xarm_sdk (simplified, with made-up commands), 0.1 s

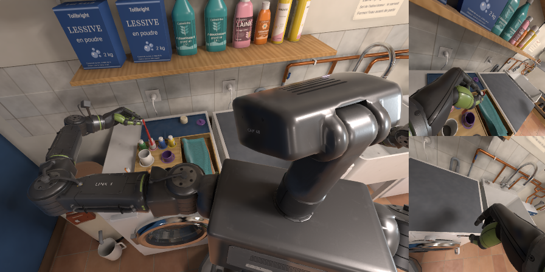R 425 -285 213, 0 17 -98, 100 1 1, 13, tips 15 27 125, 15 67 126, 6 44 74, -9 40 66, -21 39 60. L 338 540 275, 20 -88 -42, -97 -23 1, 0, tips 15 -36 125, 16 -55 126, 6 -45 64, -10 -42 57, -22 -42 52. Base. Camera -166 101 788, 67 21 -72, 26 -96 -5
right.set_servo_cartesian([425.4, -285.1, 213.2, 179.6, -10.1, 90.6])
right.set_gripper_position(113)
right.move_thumb(15.0, 27.3, 124.8)
right.move_index(15.1, 66.7, 125.7)
right.move_middle(6.2, 43.5, 73.8)
right.move_ring(-9.5, 40.3, 65.6)
right.move_little(-21.4, 39.2, 59.7)
left.set_servo_cartesian([338.1, 540.3, 274.7, 178.5, -64.8, -75.5])
left.set_gripper_position(0)
left.move_thumb(15.0, -35.7, 124.8)
left.move_index(16.4, -55.1, 126.2)
left.move_middle(6.3, -44.8, 64.4)
left.move_ring(-10.2, -42.4, 57.5)
left.move_little(-21.7, -41.7, 52.1)
base.move(0.0, 0.0, 0.0)

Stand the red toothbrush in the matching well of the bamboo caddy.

right.set_servo_cartesian([425.2, -285.1, 213.2, 179.7, -10.1, 90.6])
right.set_gripper_position(110)
right.move_thumb(15.1, 27.4, 124.8)
right.move_index(14.9, 66.3, 125.7)
right.move_middle(5.8, 43.1, 73.5)
right.move_ring(-9.5, 40.5, 65.6)
right.move_little(-20.8, 39.2, 59.2)
left.set_servo_cartesian([315.6, 547.4, 273.5, 178.3, -64.9, -76.2])
left.move_thumb(16.1, -44.3, 122.5)
left.move_index(17.6, -46.5, 123.5)
left.move_middle(6.2, -45.0, 64.9)
left.move_ring(-10.5, -41.8, 57.3)
left.move_little(-21.0, -40.9, 52.9)
base.move(-0.1, -0.1, 0.0)
